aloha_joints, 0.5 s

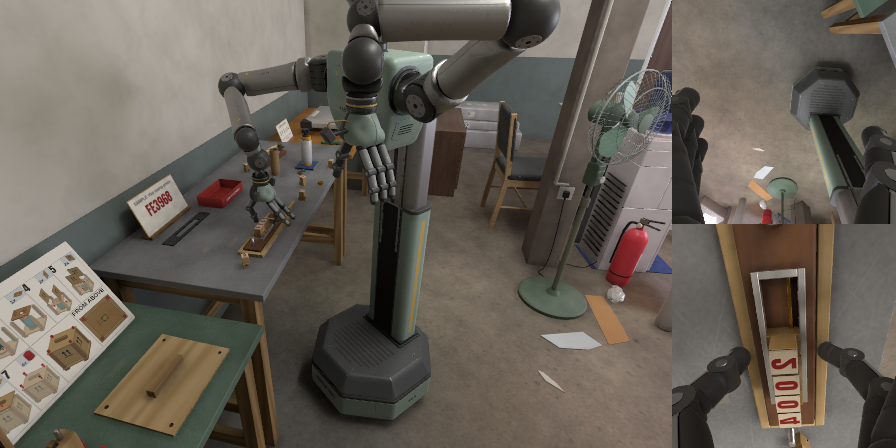R joints 81 49 -115 122 -66 -21 30, 365 -223 61, -1 0 -100, -64 77 0, 55, tips 0 -37 145, 23 102 130, 0 36 147, -23 98 133. L joints 161 56 -142 119 -85 34 -132, 418 362 431, 1 0 -100, 0 -100 0, 126, tips 0 76 145, 23 -74 147, 0 -74 147, -23 -74 147. Torso joints 864. Base. Camera 900 924 757, -52 -69 -50, -80 60 0
[2.809, 0.972, -2.484, 2.085, -1.478, 0.601, -2.303, 1.00, 0.000, 0.076, 0.145, 0.023, -0.074, 0.147, 0.000, -0.074, 0.147, -0.023, -0.074, 0.147, 1.415, 0.850, -2.005, 2.133, -1.143, -0.370, 0.526, 0.44, 0.000, -0.037, 0.145, 0.023, 0.102, 0.130, 0.000, 0.036, 0.147, -0.023, 0.098, 0.133, 0.864, 0.000, 0.000, 0.000]

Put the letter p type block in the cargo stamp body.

[2.811, 0.972, -2.483, 2.087, -1.479, 0.602, -2.301, 1.00, 0.000, 0.076, 0.145, 0.023, -0.074, 0.147, 0.000, -0.074, 0.147, -0.023, -0.074, 0.147, 1.554, 1.113, -2.022, 2.297, -1.224, -0.311, 0.506, 0.44, 0.000, -0.037, 0.145, 0.023, 0.102, 0.129, 0.000, 0.036, 0.147, -0.023, 0.103, 0.129, 0.864, 0.000, 0.000, 0.000]
